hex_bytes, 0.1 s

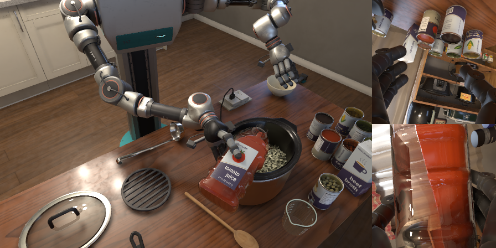R 144 559 445, 40 10 -91, 12 98 16, 82, tips 0 -50 145, 23 49 146, 0 49 146, -23 49 146. L 438 567 879, 53 67 -52, 57 18 80, 75, tips 0 47 145, 23 -45 146, 0 -46 146, -23 -46 146. Base. Camera 825, 1 68 73, 100 -1 0

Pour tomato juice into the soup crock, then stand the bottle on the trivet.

7F58017F67D97FF84678880080080080080080080080080080080080080080080080080080068A800800800800800800800800800800800800800800800
